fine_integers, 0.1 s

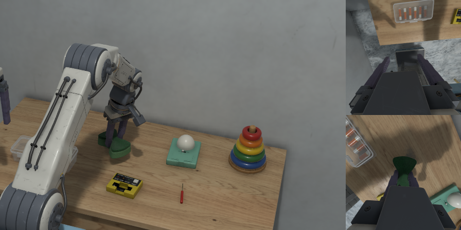R 831 -154 64, 10 19 -98, 79 -62 -4, 27. L 602 92 241, 0 0 -100, 0 -100 0, 80. Camera -452 -626 1075, 81 19 -56, 26 -96 5
83077,-15441,6356,-27019,-13112,-2623,2675,60219,9153,24139,31416,-34,27,8000

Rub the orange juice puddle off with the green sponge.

84876,-15952,6639,-28297,-10516,-2808,2333,60209,9152,24143,31416,-35,27,8000
